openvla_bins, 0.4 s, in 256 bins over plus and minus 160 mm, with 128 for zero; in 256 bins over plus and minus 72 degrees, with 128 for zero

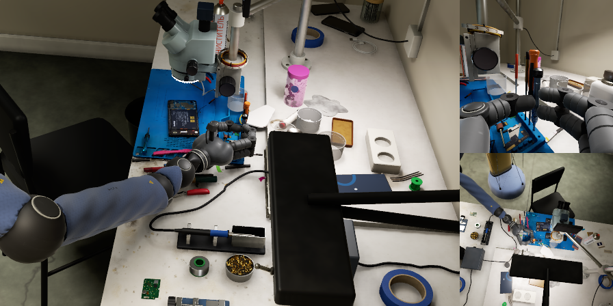R 37 -64 1777, 61 -43 67, 79 43 -44, 2, tips 0 -13 159, 15 12 160, -15 11 161. Camera 1888, 8 -78 -62

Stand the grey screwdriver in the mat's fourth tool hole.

128 129 130 128 128 128 0 128 128 128 128 128 128 128 128 128
